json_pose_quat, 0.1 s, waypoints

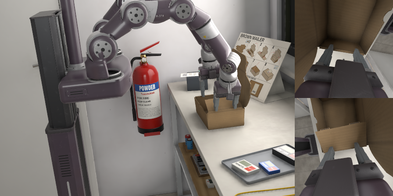R 510 -41 96, -2 44 -90, 100 5 0, 66. L 497 179 88, 1 4 -100, -100 -5 -1, 66. Base. Camera 161 -1659 676, 2 95 -30, 99 -6 -10
{"right": {"position": [0.510, -0.041, 0.096], "rotation": [0.162, -0.673, -0.705, -0.156], "gripper": 0.066}, "left": {"position": [0.497, 0.179, 0.088], "rotation": [0.016, -0.724, 0.689, 0.010], "gripper": 0.066}, "base": [0.000, 0.000, 0.000]}

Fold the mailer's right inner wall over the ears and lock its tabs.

{"right": {"position": [0.510, -0.039, 0.083], "rotation": [0.157, -0.673, -0.706, -0.154]}, "left": {"position": [0.496, 0.160, 0.124], "rotation": [0.009, -0.726, 0.688, 0.005], "gripper": 0.067}}
